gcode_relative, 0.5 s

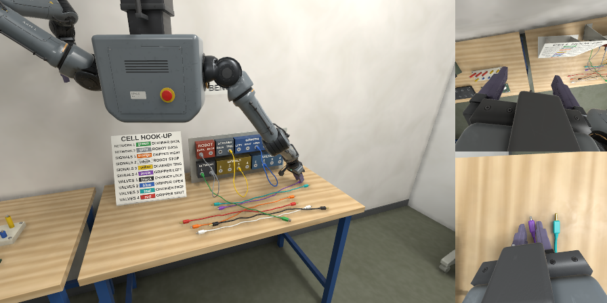R 402 -674 30, 28 -45 -85, -85 -52 0, 23. L 243 438 623, 10 -1 -99, 2 -100 2, 94. Base. Camera -850 -263 714, 93 2 -38, 2 -100 0

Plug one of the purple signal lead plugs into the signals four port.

T1 G91 G1 X0.4 Y-0.5 Z-13.1 A-0.1 B0.2 C-0.5 S0.0
